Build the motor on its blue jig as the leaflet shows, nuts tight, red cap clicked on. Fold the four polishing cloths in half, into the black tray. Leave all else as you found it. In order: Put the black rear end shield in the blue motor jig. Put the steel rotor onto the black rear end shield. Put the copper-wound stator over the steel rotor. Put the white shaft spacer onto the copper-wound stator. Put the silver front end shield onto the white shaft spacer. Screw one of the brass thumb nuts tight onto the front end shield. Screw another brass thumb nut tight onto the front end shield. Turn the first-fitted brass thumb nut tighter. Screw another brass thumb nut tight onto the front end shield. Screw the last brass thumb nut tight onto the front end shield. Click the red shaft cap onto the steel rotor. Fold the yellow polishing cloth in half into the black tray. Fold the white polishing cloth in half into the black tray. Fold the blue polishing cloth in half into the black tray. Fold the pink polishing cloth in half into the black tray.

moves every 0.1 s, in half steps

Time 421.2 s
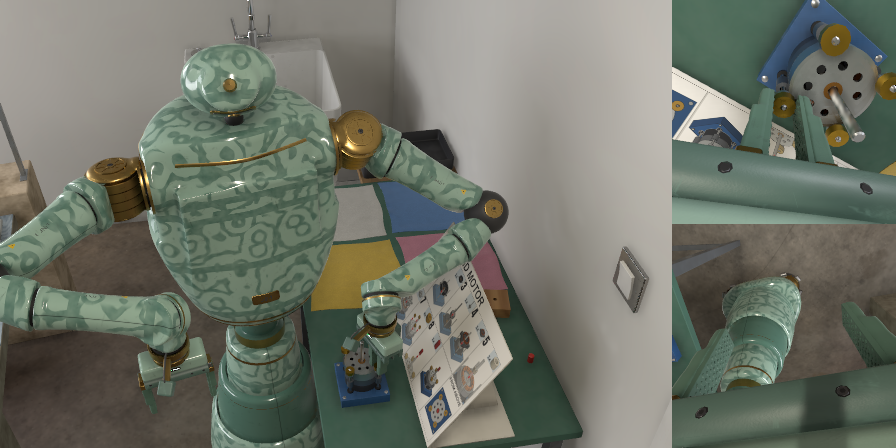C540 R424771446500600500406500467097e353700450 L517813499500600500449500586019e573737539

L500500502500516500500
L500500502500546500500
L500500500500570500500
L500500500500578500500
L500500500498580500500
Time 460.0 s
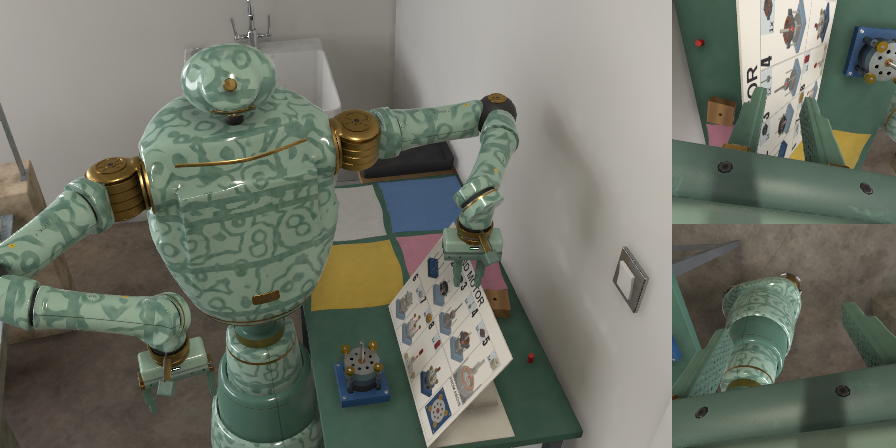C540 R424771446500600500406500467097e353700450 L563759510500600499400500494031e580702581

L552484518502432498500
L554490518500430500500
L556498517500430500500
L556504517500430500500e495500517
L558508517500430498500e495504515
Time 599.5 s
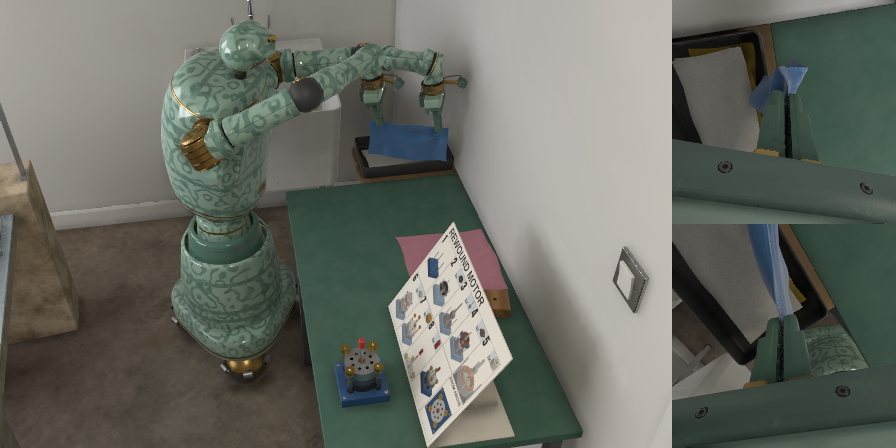C540 R527793721517598496479500402002e473736666 L571793713517598496479500402002e516760767

hold
hold
hold
hold
hold
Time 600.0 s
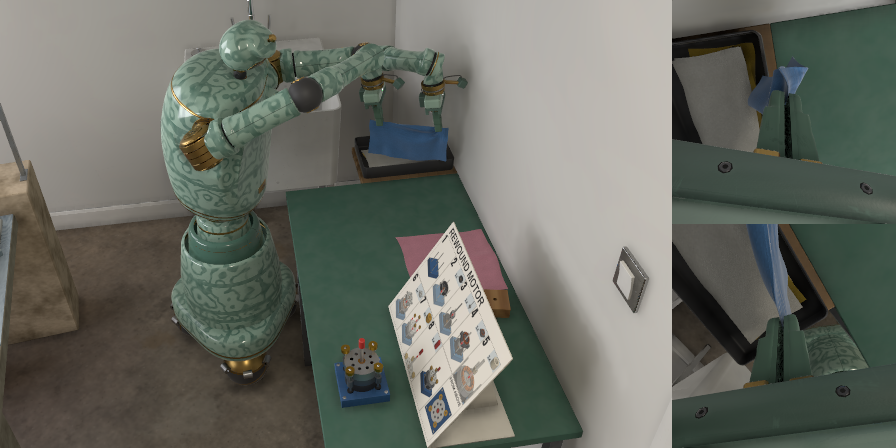C540 R527793721517598496479500402002e473736666 L571793713517598496479500402002e516760767

hold
hold
hold
hold
hold
R497498506504496501500 L498498512504496499500
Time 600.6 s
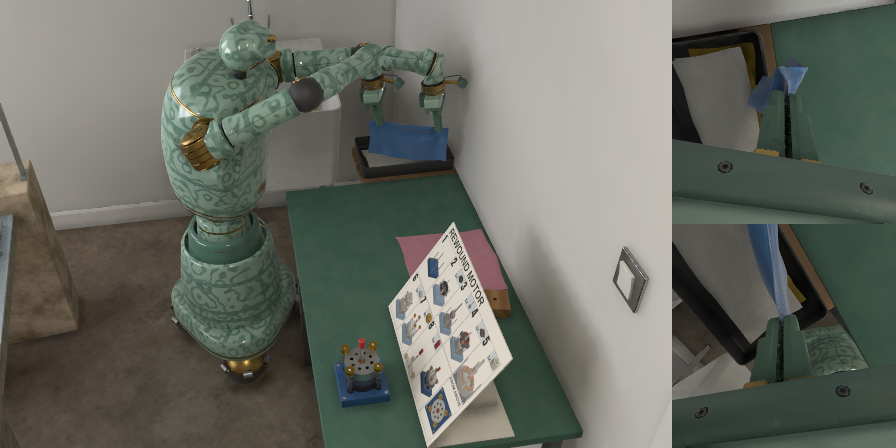C540 R527793721517598496479500402002e473736666 L571793713517598497479500402002e516760767

R496498511508492499500 L497498526508492499500
R497498518510488500500 L497498538510488500500
R496496522514484499500 L496498546513484498500
R496496522516484499500 L495496550514484499500
R494496521516484499500 L495496550516484499500
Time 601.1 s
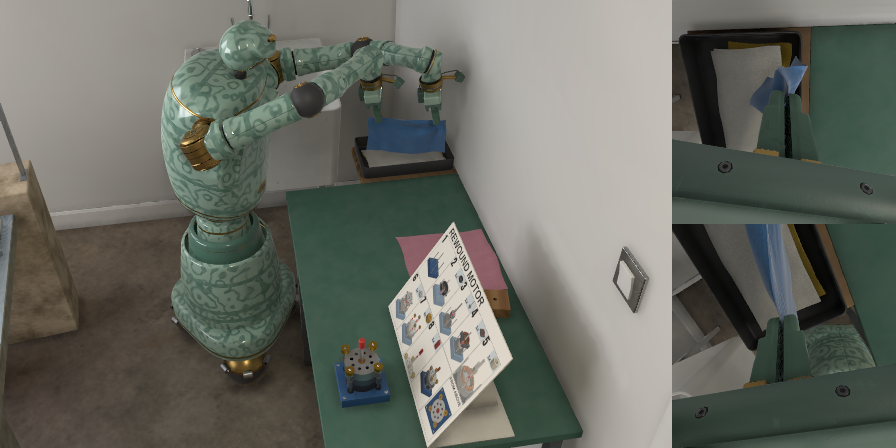C540 R526792726518598510492512401002e474737662 L570793724518598510492511401002e515757772

R496496522514484499500 L494496552516482501500
R496498524514482499500 L494496552516482501500
R494498523516482499500 L495496550514482499500
R494496521516484499500 L495498550514484499500
R493498525516486501500 L493498550516486501500
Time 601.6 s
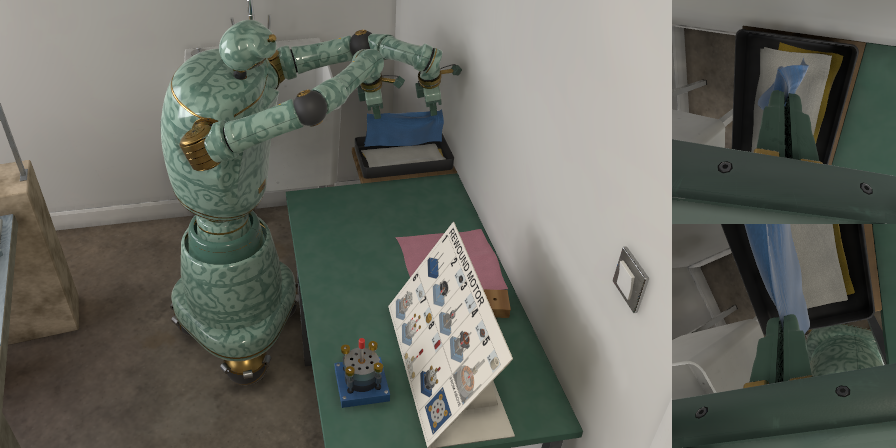C540 R525792732516595526507525404002e476741658 L569792738515595526508525404002e514754777

R495500529514486501500 L493502550516488501500
R493508535514492501500 L495506548514492501500
R494512542514496501500 L495512548514496501500
R494516546514498501500 L493514548514498503500
R494514546514500501500 L494514546512500502500
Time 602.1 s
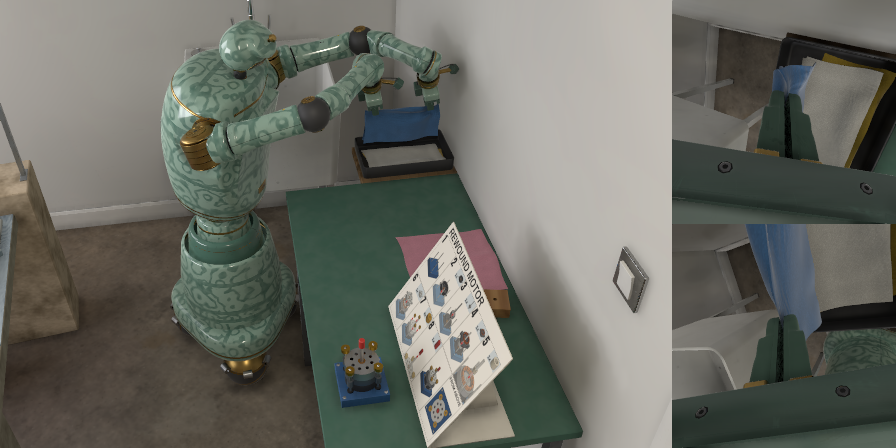C540 R524795743513591539512538408002e478747660 L568795751513591539512538408002e513753782

R495512536510500502500 L495512538510500502500
R496508524506500501500 L495508526508500501500
R498502512 L498504512
R497500504
L498498500
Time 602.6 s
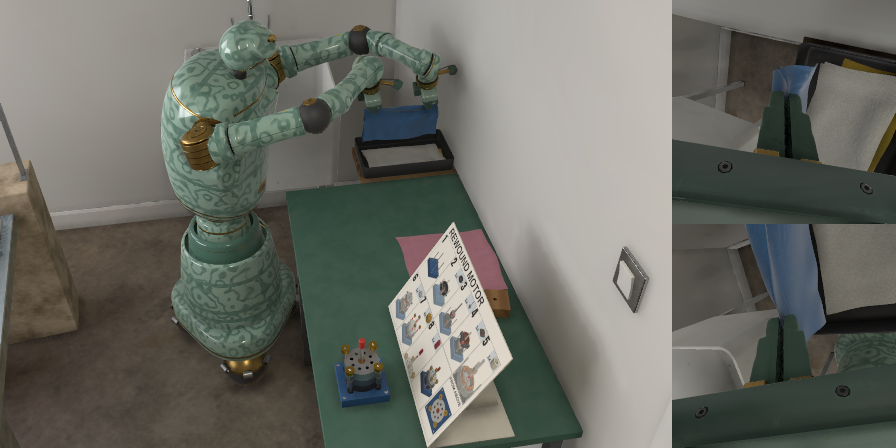C540 R524797747512590543512541410002e478750662 L567797755512589543512542410002e513753786

hold
hold
hold
hold
hold
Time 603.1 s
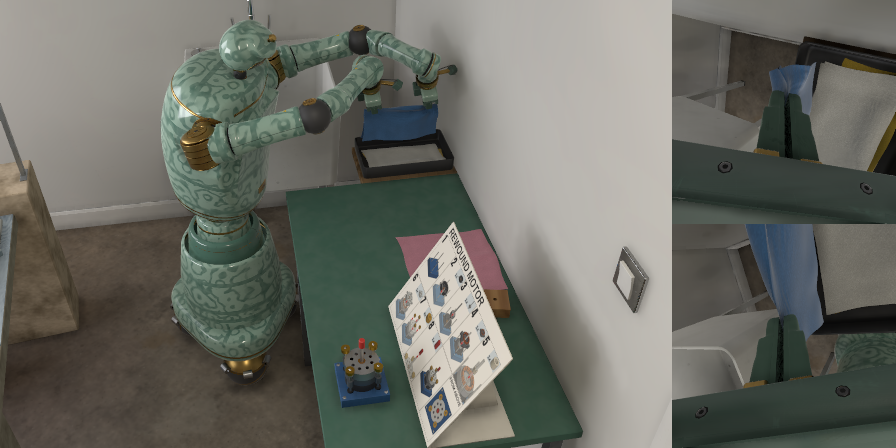C540 R524797747513590543512541410002e478750662 L567797755512589543512542410002e513753786

hold
hold
hold
hold
hold
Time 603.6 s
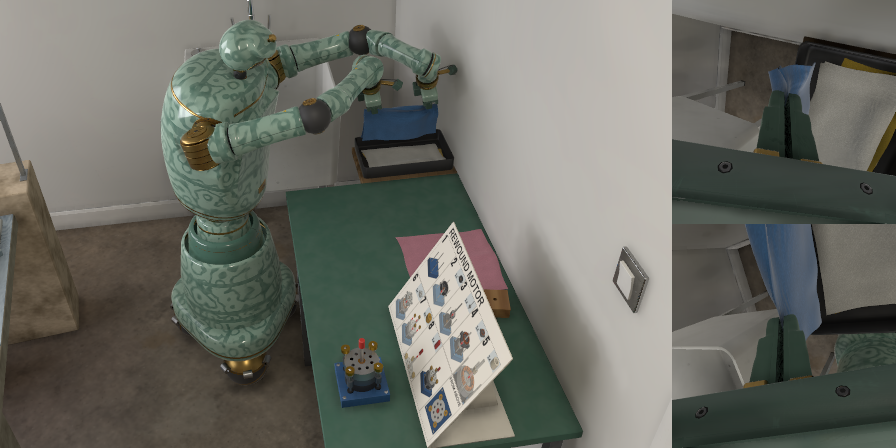C540 R524797747513590543512541410002e478750662 L567797755512589543512542410002e513753786

hold
hold
hold
hold
hold
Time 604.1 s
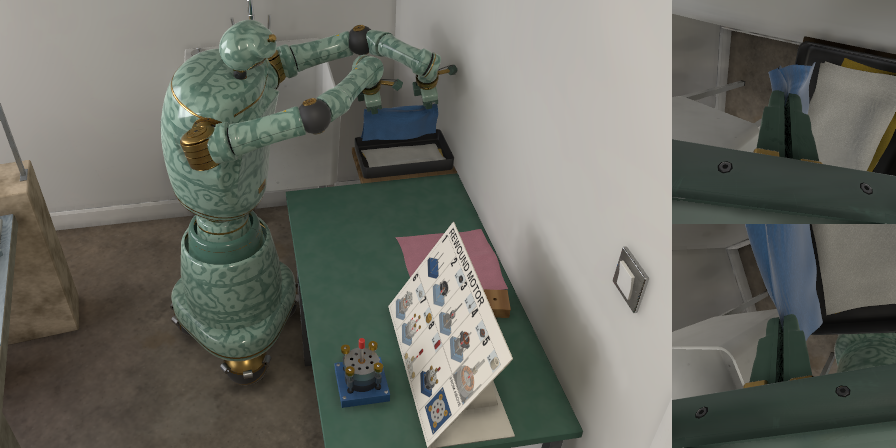C540 R524797747513590543512541410002e478750662 L567797755512589543512542410002e513753786

hold
hold
hold
hold
hold
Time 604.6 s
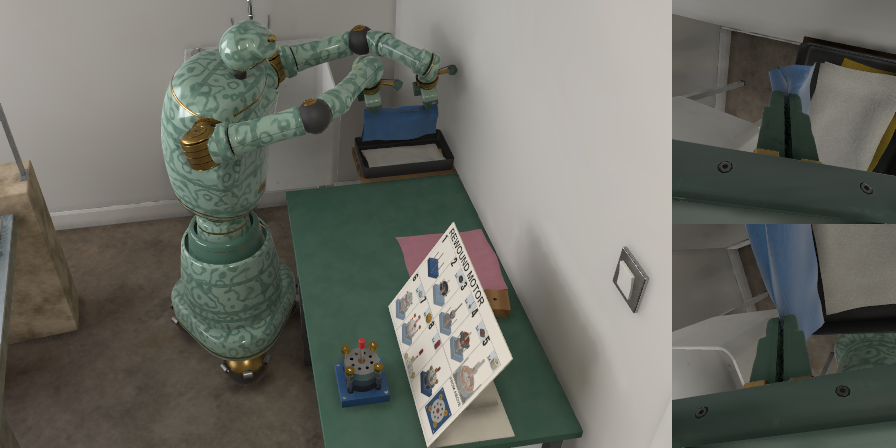C540 R524797747513590543512541410002e478750662 L567797755512589543512542410002e513753786

hold
hold
hold
hold
hold
hold
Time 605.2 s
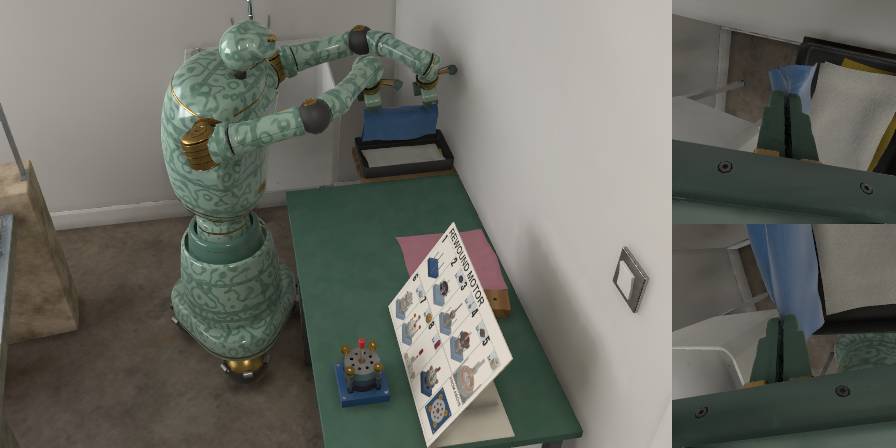C540 R524797747513590543512541410002e478750662 L567797755512589543512542410002e513753786

hold
hold
R500506502502500500500 L500506502
R500514502 L500514502
R500522502502500500500 L500522502502500500500
R500526500502500500500 L500526500504500499500
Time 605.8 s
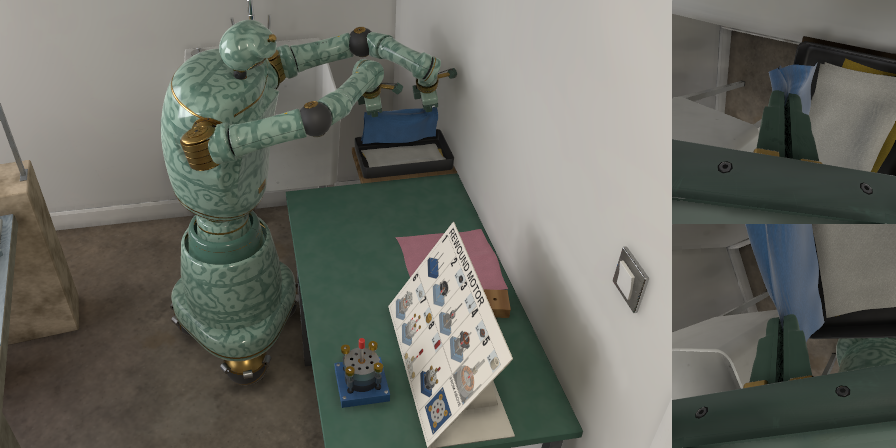C540 R524801747512589544512542410002e479752662 L567801756512589544512543410002e513755786

R501526496502500500500 L501526496e505524495
R501524492504500501500 L501526492502500500500
R502524488 L502524488
R501524482 L501522482502500500500
R500520480 L500520478
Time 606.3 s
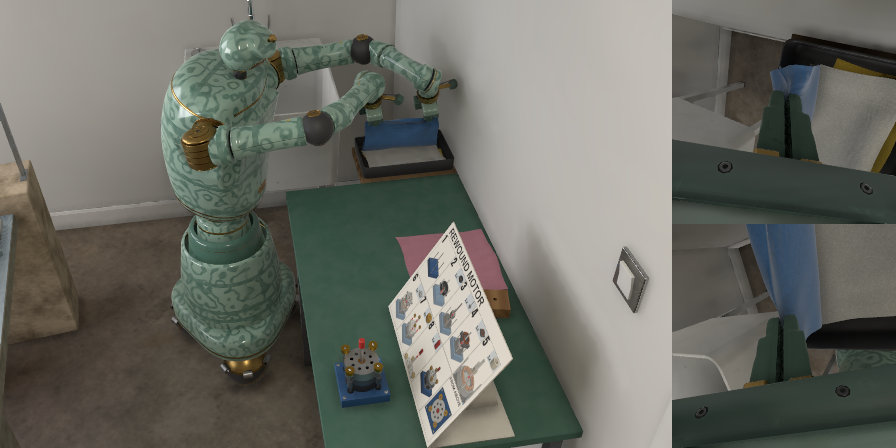C540 R525808744512588545512544411002e480757658 L568808752512588546512545411002e514760783

R500518478502500498500 L502518478502500498500
R502518476 L502516476
R503516474502500500500 L502516476502502498500
R500514476502500500500 L502516476
R500516476504502501500 L500516476502500500500
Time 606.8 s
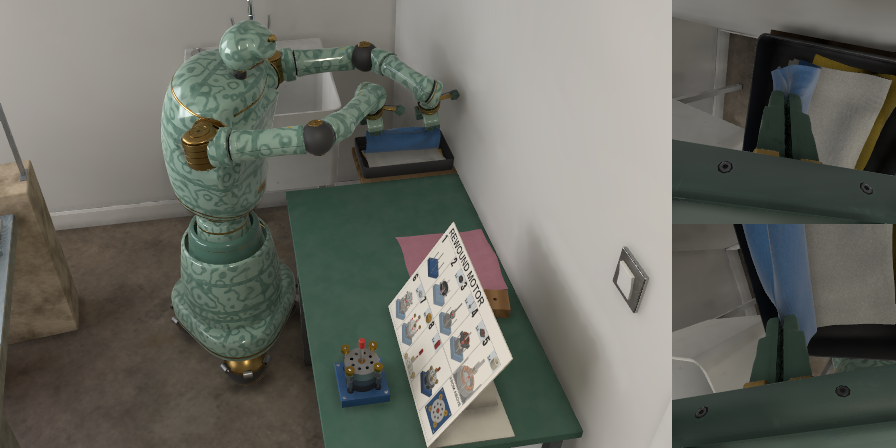C540 R525813738512587547512546412002e480760651 L569813746513587547511546412002e516763776

R502516476 L502516476502500498500
R502518476502500500500 L502518476502500498500
R502518478502500498500 L502518478502500498500
R502518478502500498500 L502516478504502499500
R502518476504500501500 L500518476
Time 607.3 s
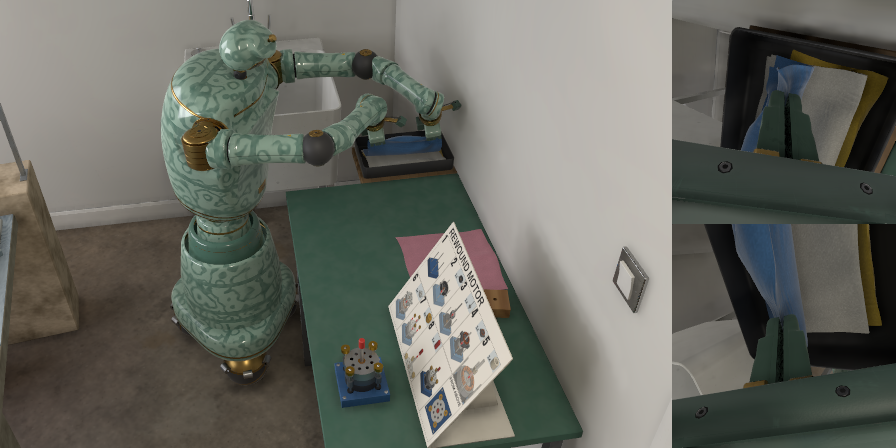C540 R526818731513586549511548413002e480764644 L570818740513586550511549413002e516766768

R500518478504500501500 L500518476502500500500
R502518478 L502518478502500500500
R502518478502500498500 L502518478504500499500
R502520478 L502520478
R502520480504500501500 L502520478
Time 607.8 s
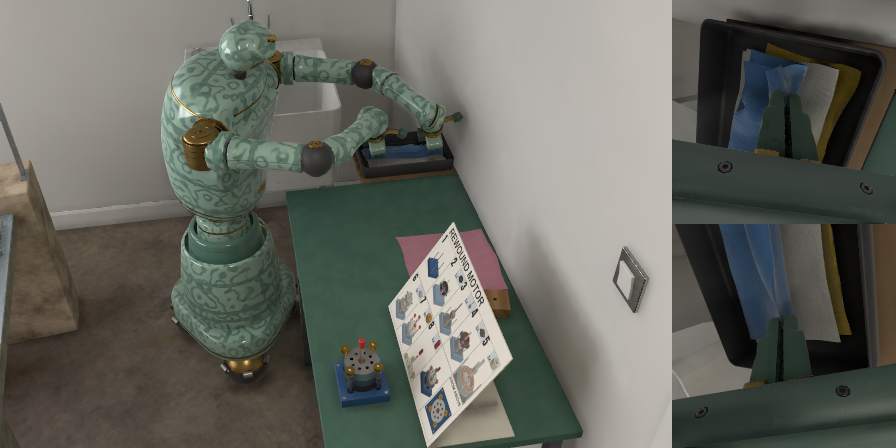C540 R527823725513585552512550414002e479768638 L571823734513584552512551415002e516770760

R502520480 L502520480502502500500
R501520482502500500500 L501520482
R501516486 L501516486502500498500
R500512490502500500500 L500510490
L499506496
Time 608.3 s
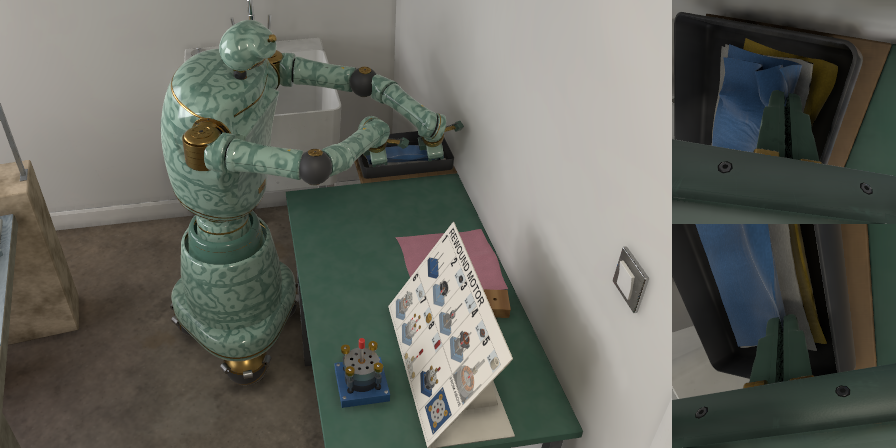C540 R528828721513584553511552416002e478772634 L571828730513584553512552415002e514773753

hold
L500498500
hold
hold
R498498500500500500513 L498498500500500502513
hold
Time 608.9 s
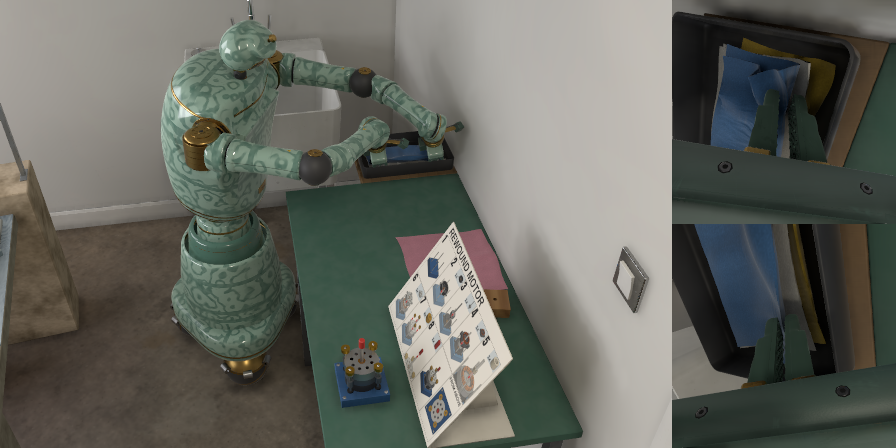C540 R528828721513584553511552416015e478772634 L571828730513584553511552415015e514774752

hold
hold
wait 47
R499492496 L499492496
R496484489 L498482491
R495474483 L495472485
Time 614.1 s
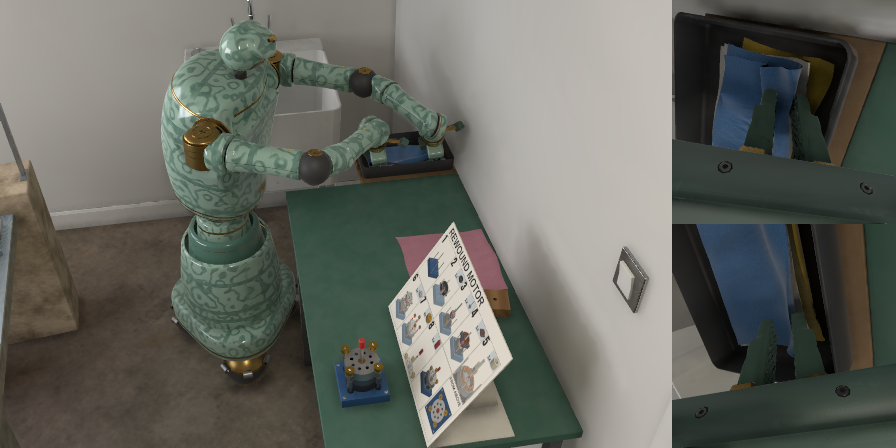C540 R527826720513584553511552416015e478771632 L571826729513584553511552415015e514773751

R493468480 L493468480
R493464482496500499500 L493464480498500500500
R493464484494500501506 L491464484494500499506
R489464492487498502500 L491464492488498500500
R488464498482498501509 L490464498484498501508
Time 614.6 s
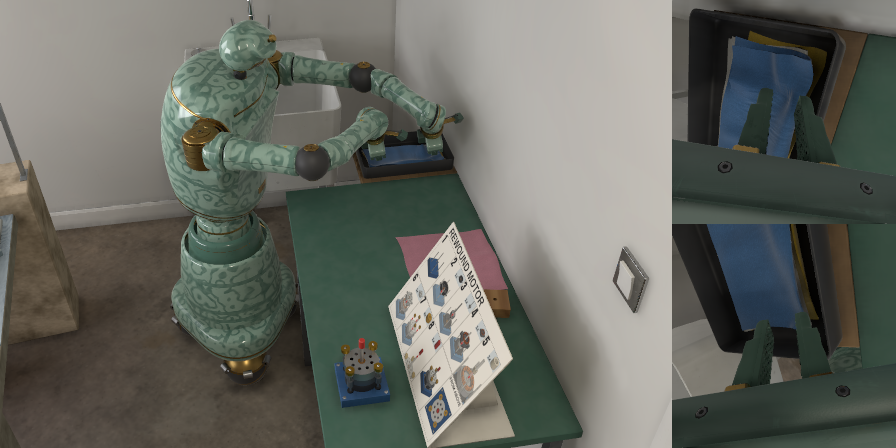C540 R526817716512586549511548413021e477763630 L569817724513586549512548413021e514767751

R488466500478498500500 L490464500479498502500
R488464500477498502508 L490462500477498502508
R488464500477498502500 L490462500477498504500
R488464500479498502508 L490464500479498502508
R490472500484498501500 L492470501484498501500
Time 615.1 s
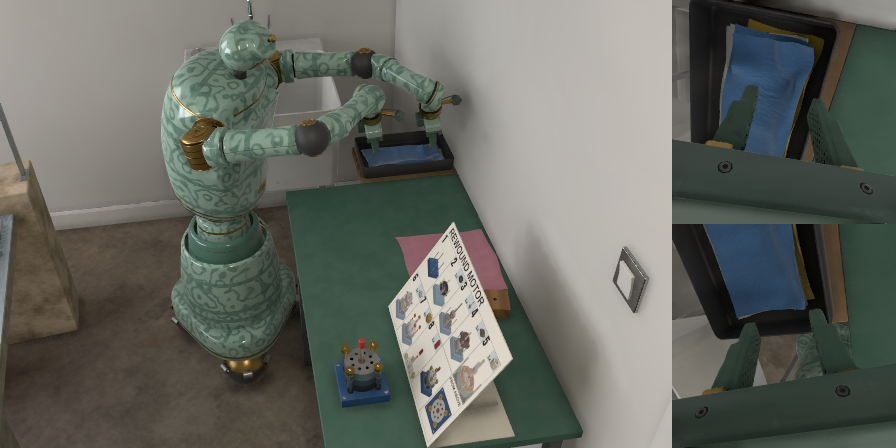C540 R523808716511594532512530405045e477750638 L567808724511594531512530405045e516761763

R494480499487498502500 L494478501487498502500
R496488499 L496490499
R498496500498500500500
L498498500
hold
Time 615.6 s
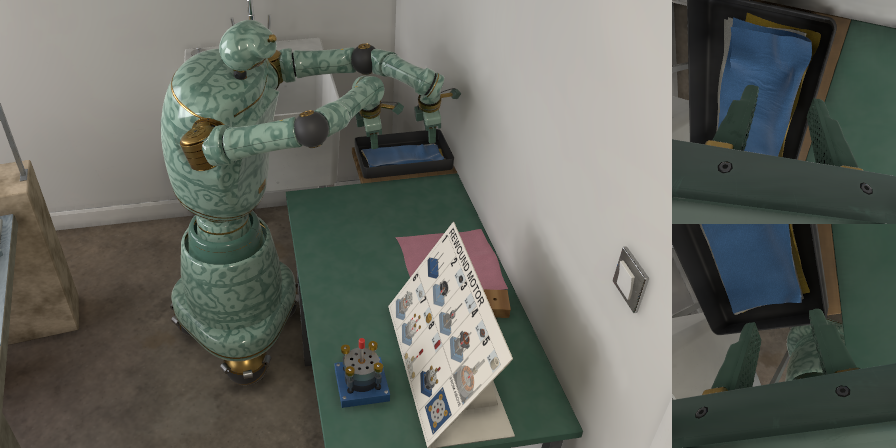C540 R522805716510596526513525404045e477747641 L566805724510596526513525404045e516760766

B500499500
B501492501
R498498500 B502479503
B503464506
B504452507
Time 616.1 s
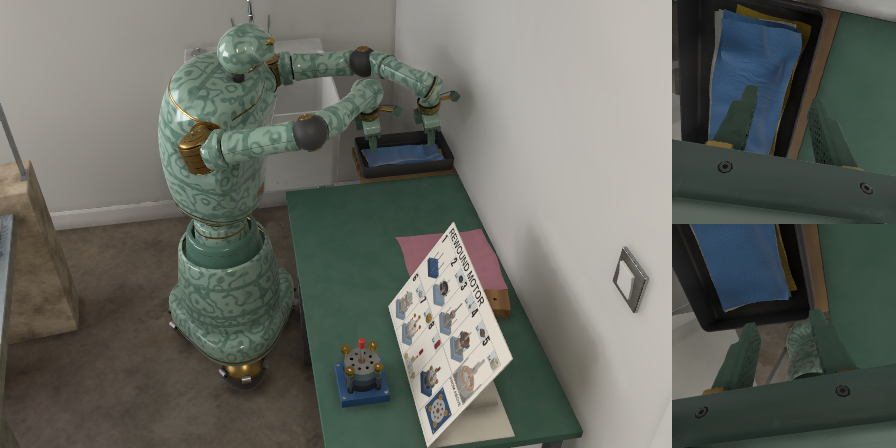C540 R520805709510596526513525404045e476747633 L565805718509596526514525404045e514760759

B506444508
B506442509
B506445508
B505451507
B504461506
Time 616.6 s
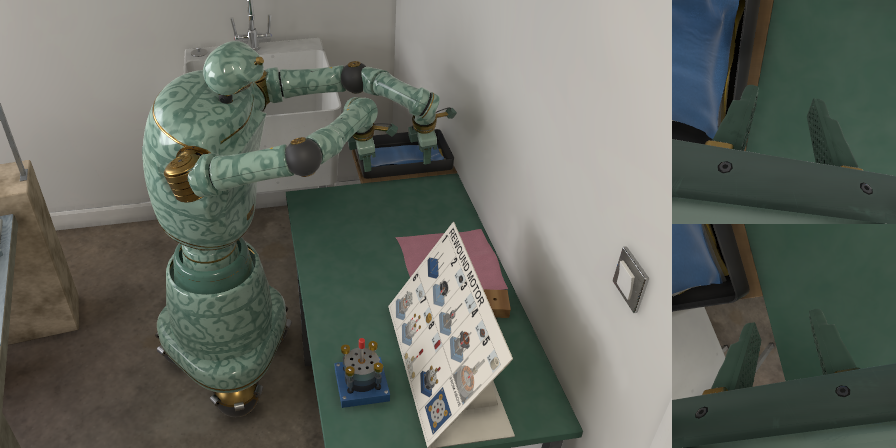C540 R515805683509596527516525405045e473747607 L559805693509596527517525405045e507760733

B502474504
B501488502
B501497500
B502497500
B504494501
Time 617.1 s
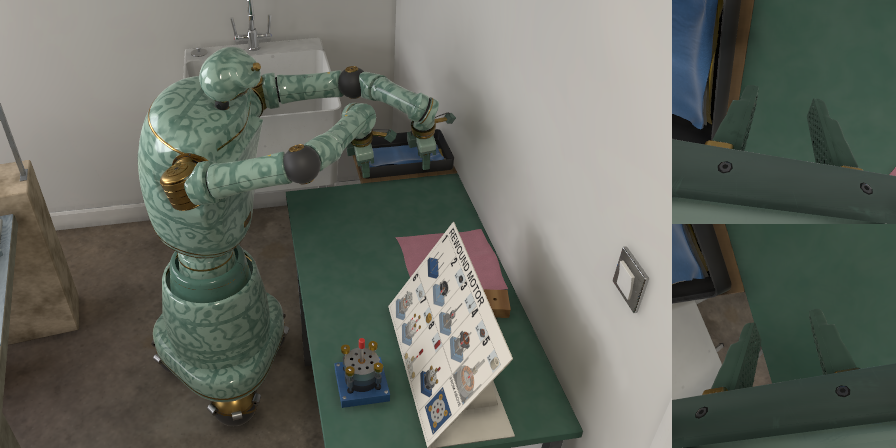C540 R514805678509596526517525405045e473747600 L558805688508596527517525405045e505760727

B506490501
B508488501
B510486502
B511483503
B513481503
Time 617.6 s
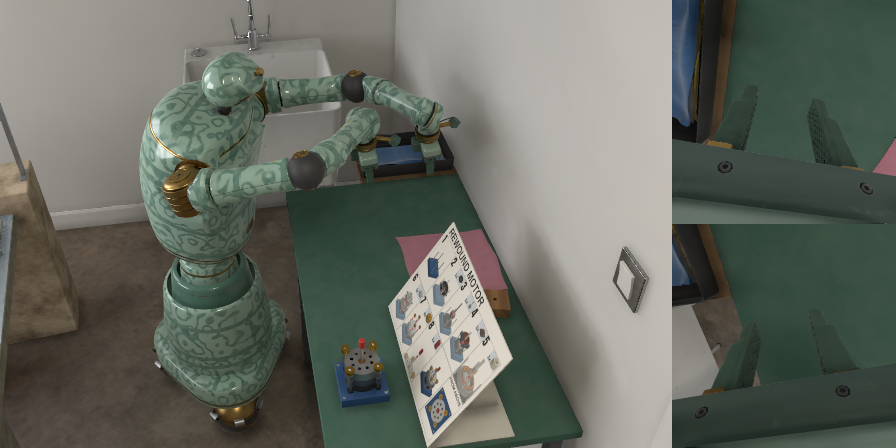C540 R517805670509596527518525405045e476747593 L561805681508596527518525405045e508760720

B514479503
B515477503
B516475503
B517474503
B518473504
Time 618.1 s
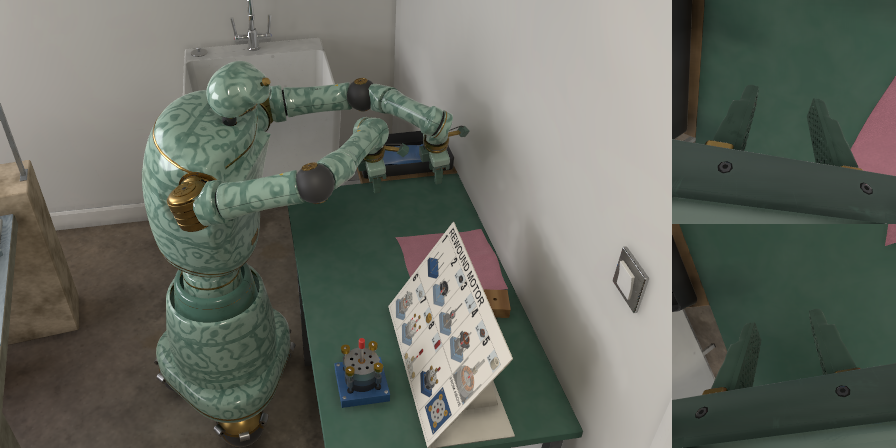C540 R522805657508596527519525405045e482747580 L565805669508596527519525405045e512760707

B519472504
B520470504
B520470504
B520470504
B519470504
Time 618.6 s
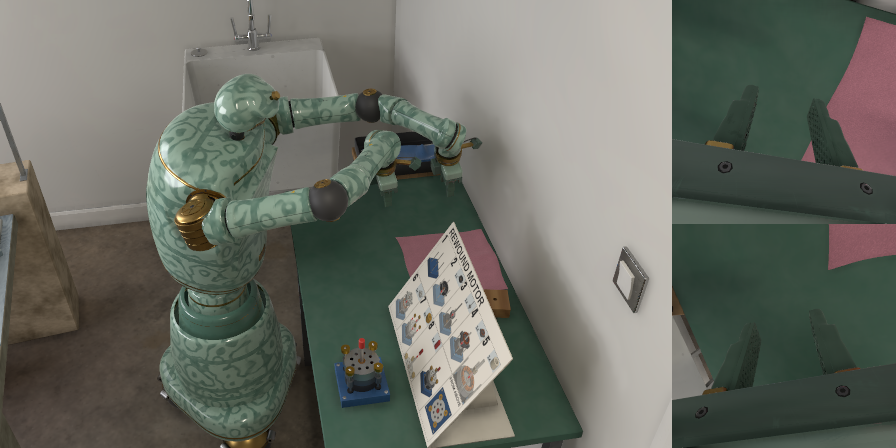C540 R528805641508596527520525405045e490747563 L572805653507596527520525405045e518760691

B519471504
B519471504
B519472503
B518473503
B517474503
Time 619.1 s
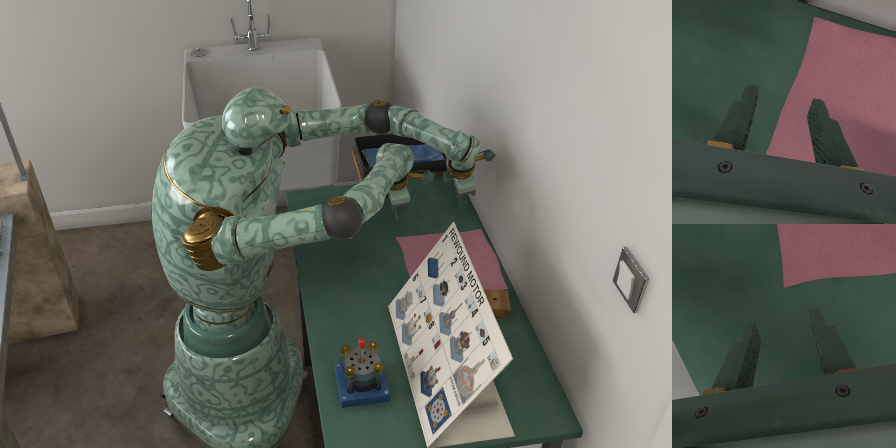C540 R535805626507596527521525406045e497747547 L578805639507596527522525406045e524760675

B516476504
B515478503
B513480502
B512481502
B511483503
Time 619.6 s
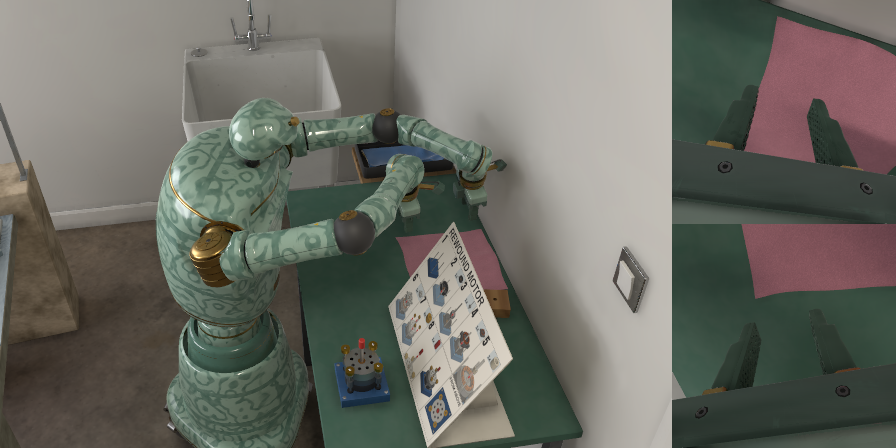C540 R540805614507596527522525406045e503747535 L583805627507596527523525406045e529760663

B509486502
B507489501
B506492501
B504494501
hold
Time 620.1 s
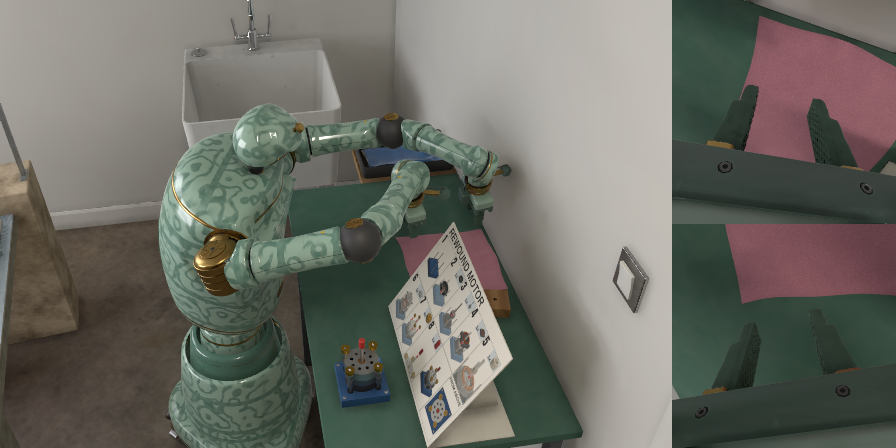C540 R543805609507596527523525406045e506747529 L586805622507596527523525406045e531760658

hold
hold
hold
hold
hold
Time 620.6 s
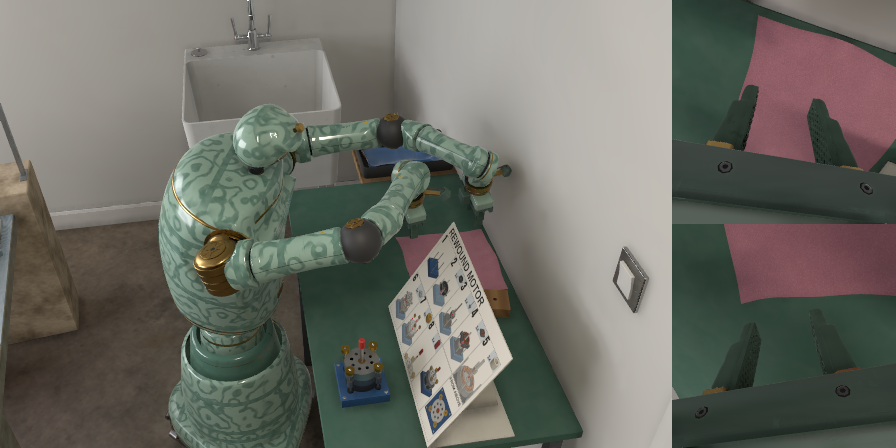C540 R543805609507596527523525406045e506747529 L586805622507596527523525406045e531760658

hold
R502508498496502499500 L503508496496502499500
R507518497492504499500 L508518491493504497500
R509528498489506496500 L511528486489506496500
R511534496485506495500 L513532482485506495500
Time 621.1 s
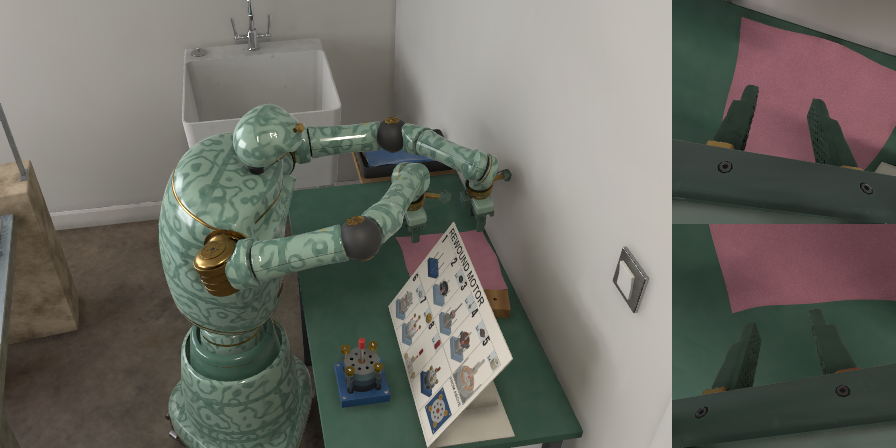C540 R544810608509597521520518404045e506747532 L588810620509597521521519404045e531763658

R513536494483506495500 L513536482483508495500
R513536494483508495500 L515536483483508495500
R511536496485508495500 L514536480483508495500
R511536496485506495500 L514534480485508495500
R509528496486506497500 L511526486487506495500
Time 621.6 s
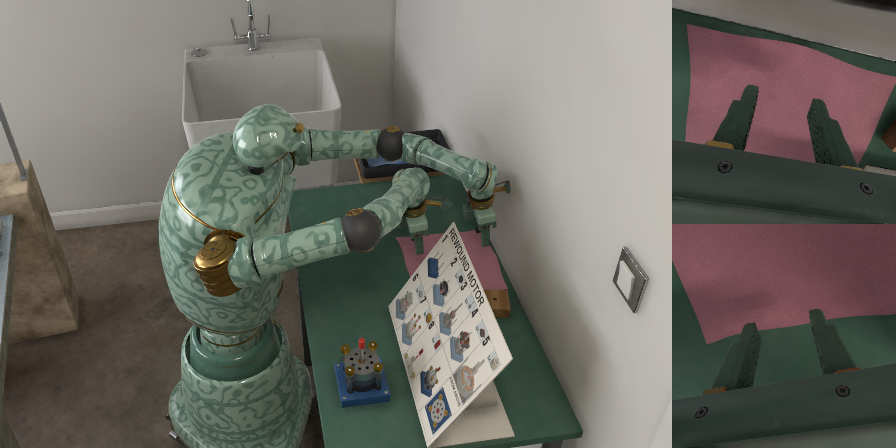C540 R548820607514599505515503401045e507749541 L592820615514599505514503401045e531772660

R507518497490504498500 L506518489490504498500
R502508498 L503508494
hold
hold
hold
R500508500 L500506500
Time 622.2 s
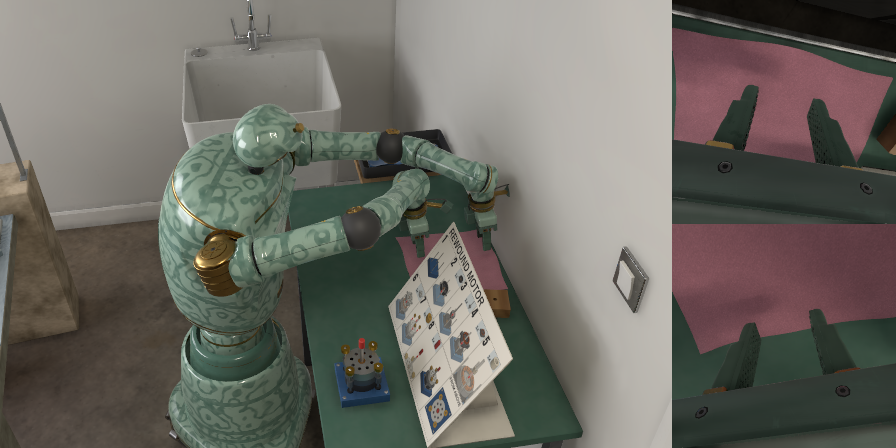C540 R549821607515599502513500401045e506750544 L593822614514599502513500401045e531774661

R500518500 L500518500
R502528500 L500528500
R502534500 L502534500500500498497
R502538500 L502538500500500498497
R502536500 L502536500
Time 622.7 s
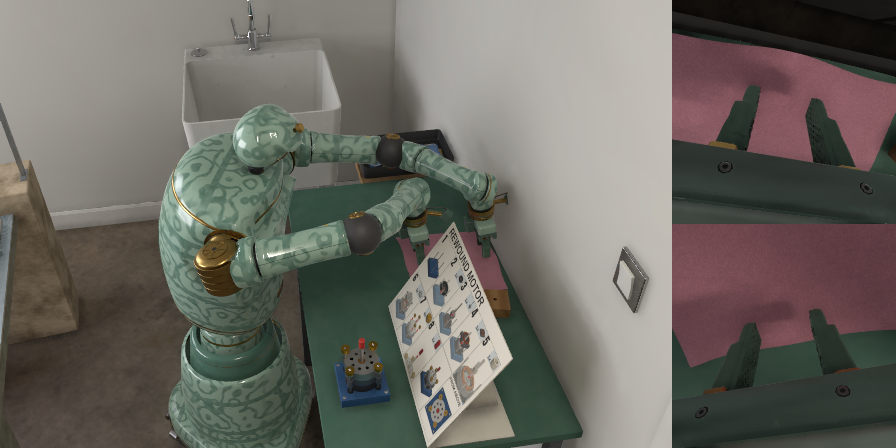C540 R549829607515599502513500401045e507755545 L593829614515599502513500401042e530778660

R500528500 L500528500
R500518500 L500518500
R498510502 L500508502
hold
L498500500
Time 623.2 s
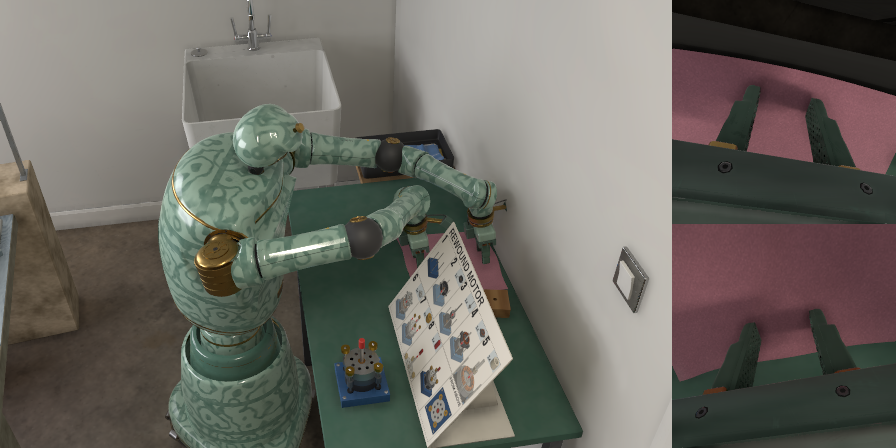C540 R550834607515599502514500401045e508758545 L594834614515599502513500401042e530780660

hold
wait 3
R500502500 L500502500
L500504500
R500504500 L500504500
R500504500 L500504500
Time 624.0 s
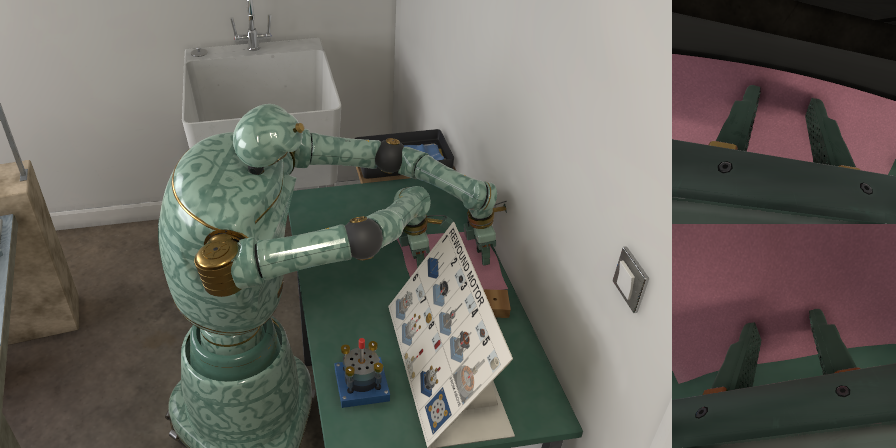C540 R550835607515599502514500401045e508759546 L594835614515599502513500401042e530781659

R500504500 L500504500
R500504500 L500506502
R500506500500500500497
R500506500500500500496
hold
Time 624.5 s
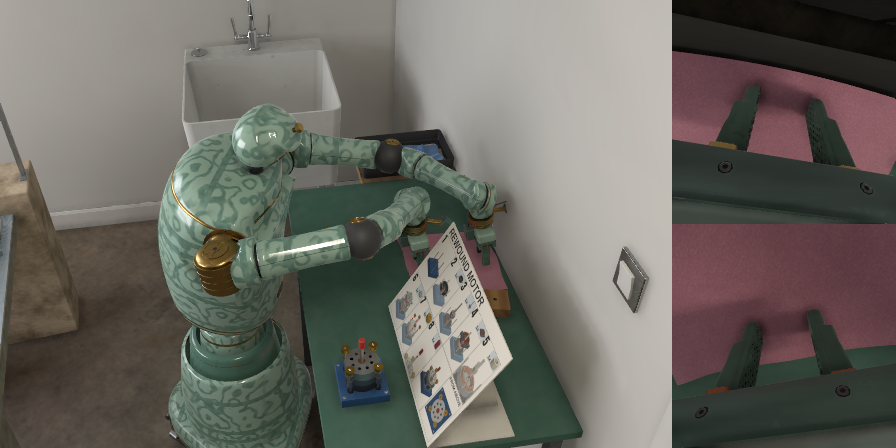C540 R550835607515599502513500401041e508759546 L594835614515599503513501401042e530781659

hold
L500504500
R500504500
hold
R500504500500500500503
hold
R500504500500500500497
hold
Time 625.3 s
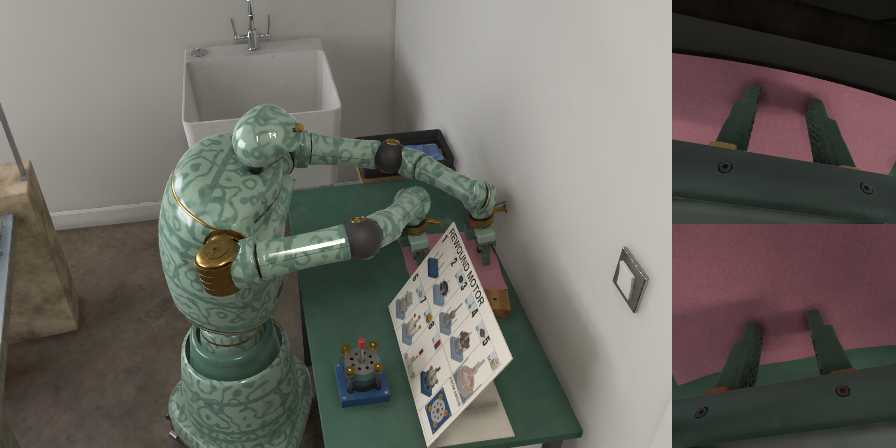C540 R550835607515599501514499401041e508759546 L594835614515599502513500401042e530781659

hold
R500504500500500500495 L500504502498500500494
hold
L500506500
R500506500
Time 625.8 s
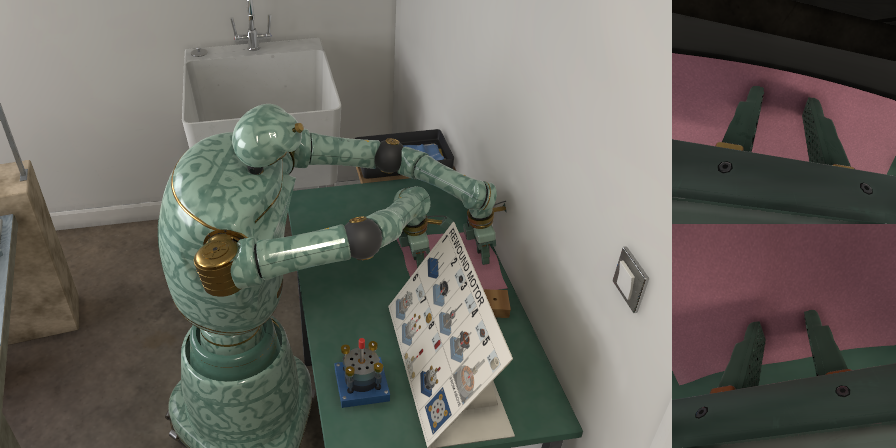C540 R550835607515599501514499401037e508759546 L594835614515599502513500401036e530781660

R500506500500500500495 L500506500500500500495
hold
R498504500502500500494 L500504498500500502495
hold
R500506500500500500495 L500506498500500500494
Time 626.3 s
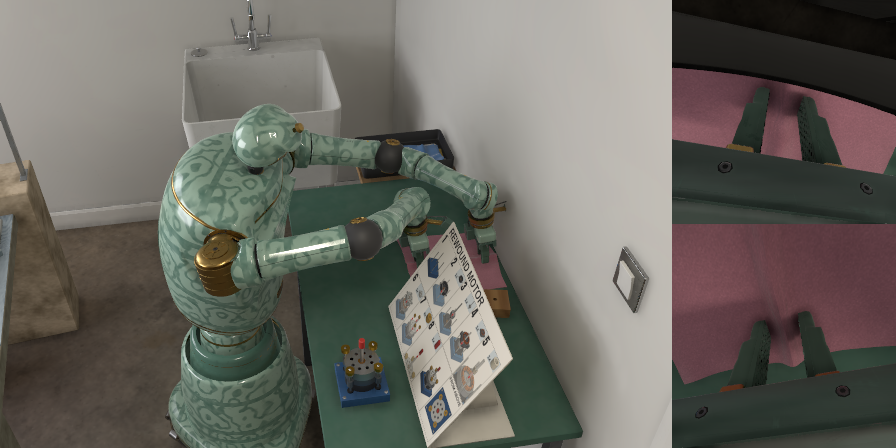C540 R550835606515599502513500401022e508759545 L594836614515599502513500401022e530781659

hold
R500506502500500500494 L500504500500500500495
hold
R498504500500500500495 L500506502500500500495
hold
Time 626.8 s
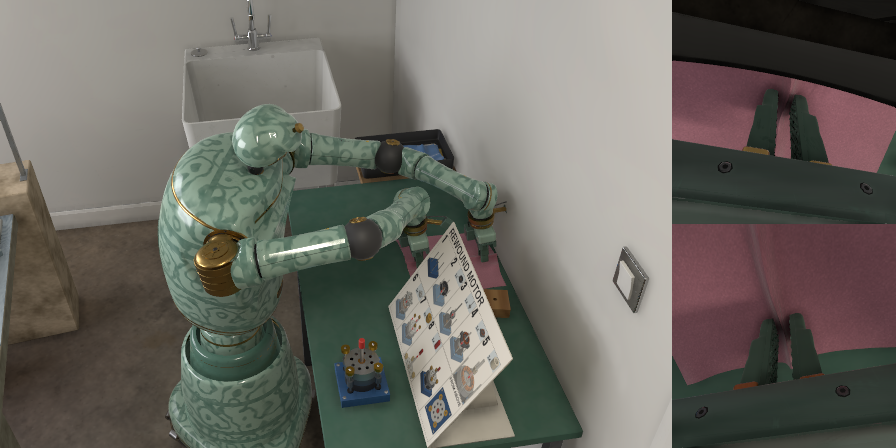C540 R550835606515599502513500401012e508759546 L594835614515599502513500401013e530781659

R500506500500500500496 L500506502500500500496
hold
R500506502500500500495 L499506504500500500495
hold
hold
R498504500
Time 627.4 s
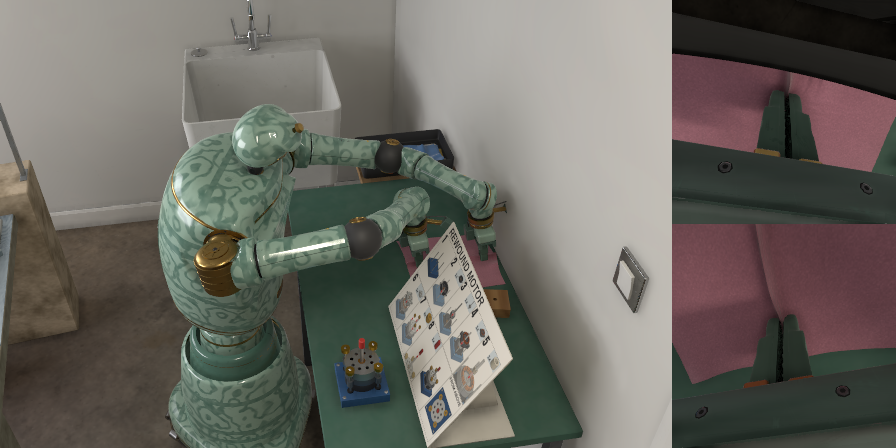C540 R550835607515599502513500401002e508759546 L594835614515599501513499401002e530781659

hold
hold
R498494500 L499496504
R498482502500500502500 L499484504
R498466502 L498466502
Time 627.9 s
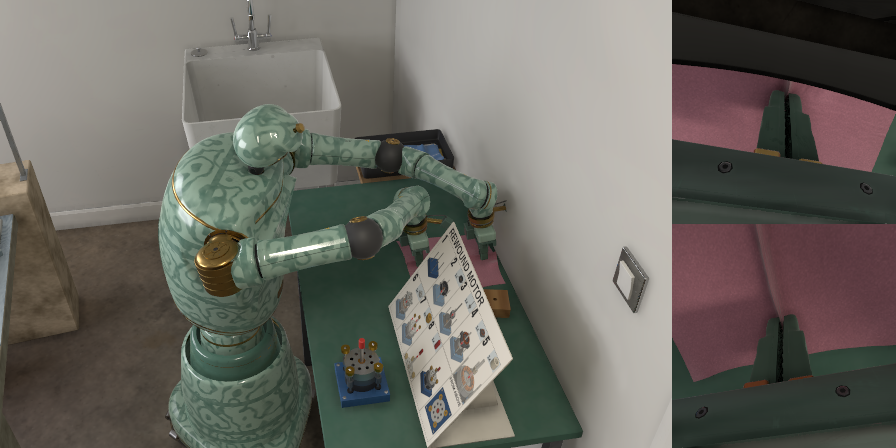C540 R550834607515599502513500401002e508758545 L594834614515599502513500401002e530781660

R496456499 L496454499
R496452499 L496452501502498500500
R498454500 L498454500
R498454500 L498454500
R498454500 L496452499
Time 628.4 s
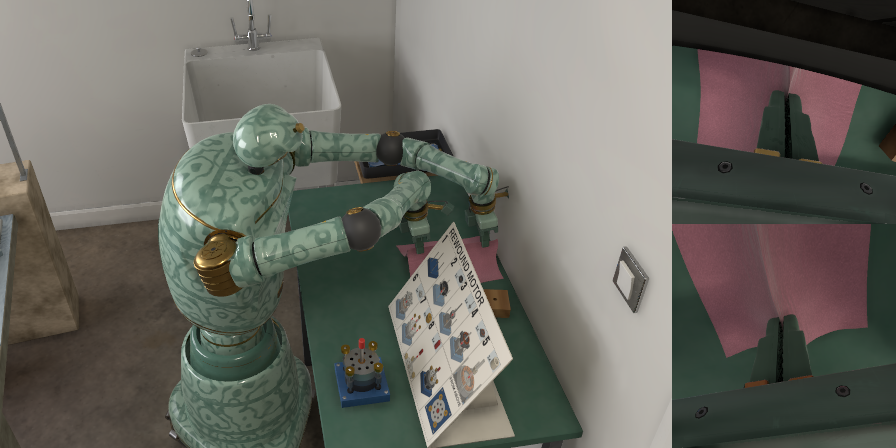C540 R549822607515599502513500401002e506751544 L593822614515599502514500401002e531775660

R496452499 L496452501
R496454501502500502500 L496454501
R495454503 L495454503
R495454503 L493454505
R491454504 L493452507
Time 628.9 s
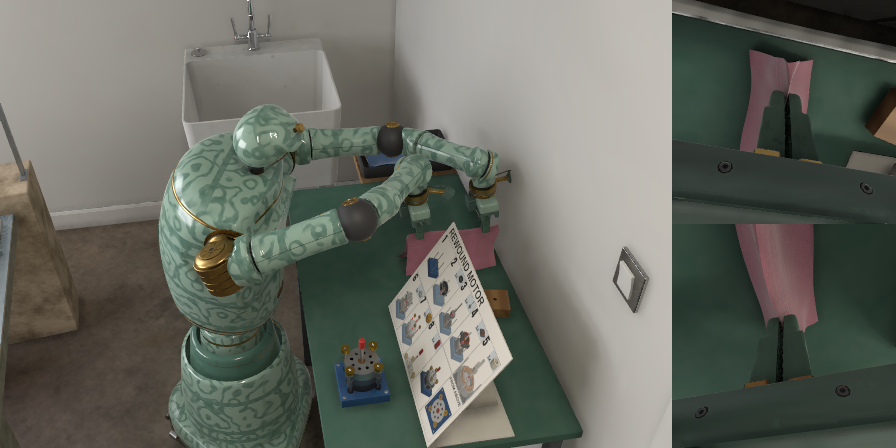C540 R549809607514599502513501401002e505744544 L592810615515599502514500401002e531768661

R491454506 L491454506
R493454507 L491454506
R493454507 L493454507
R491454506 L493454505
R491456504 L491456504
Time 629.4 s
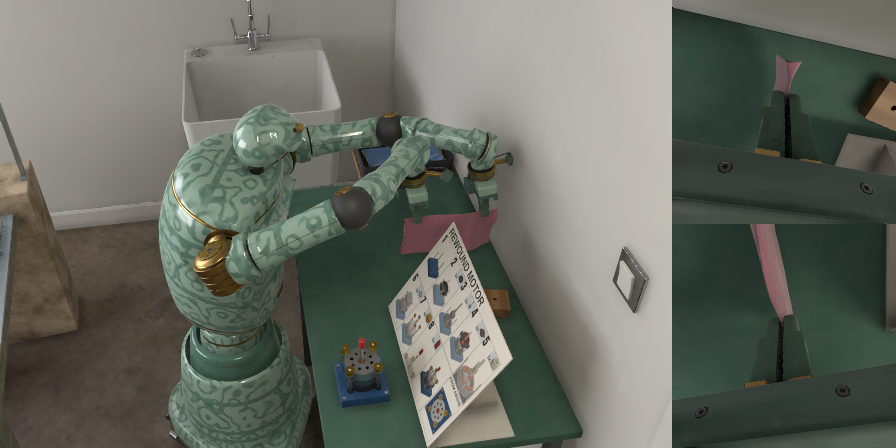C540 R547797609514599502513501401002e502737545 L590797616515599502514500401002e531761662

R493466503 L493466505
R495476503 L495476503
L498488502
R498496502 L498494500502500500500
L498498500
